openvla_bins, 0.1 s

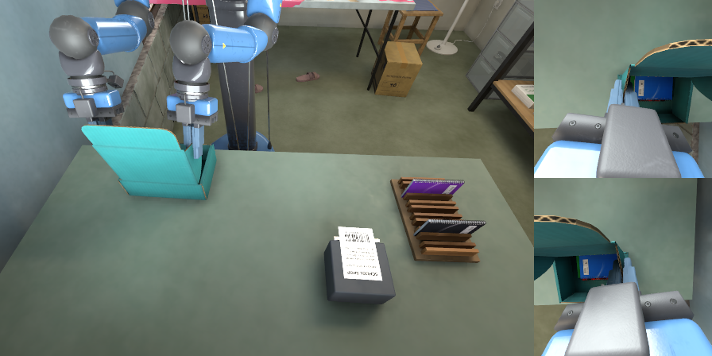R -371 -74 613, 1 89 46, -100 3 -4, 7. L -167 -62 606, -10 88 46, -98 -17 12, 7. Base. Camera 1455, 1 -60 -80

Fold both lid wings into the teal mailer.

129 127 130 126 134 136 18 127 127 129 126 121 120 18 128 128 128
